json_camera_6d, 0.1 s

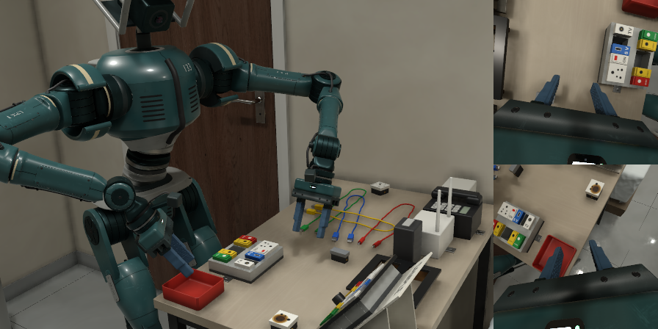R -127 209 1175, 62 73 29, 7 32 -94, 50. L 154 163 1379, -21 98 -1, -78 -16 60, 60. Base. Camera 691, -6 -95 -32
{"right": {"position": [-0.127, 0.209, 1.175], "rotation": [0.782, -0.607, -0.146, 0.073, 0.321, -0.944], "gripper": 0.050}, "left": {"position": [0.154, 0.163, 1.379], "rotation": [-0.586, -0.133, -0.799, -0.783, -0.161, 0.601], "gripper": 0.060}, "base": [0.000, 0.000, 0.000]}

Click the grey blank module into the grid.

{"right": {"position": [-0.127, 0.210, 1.175], "rotation": [0.782, -0.606, -0.146, 0.073, 0.321, -0.944], "gripper": 0.050}, "left": {"position": [0.206, 0.165, 1.382], "rotation": [-0.581, -0.239, -0.778, -0.766, -0.163, 0.622], "gripper": 0.060}, "base": [0.000, 0.000, 0.000]}
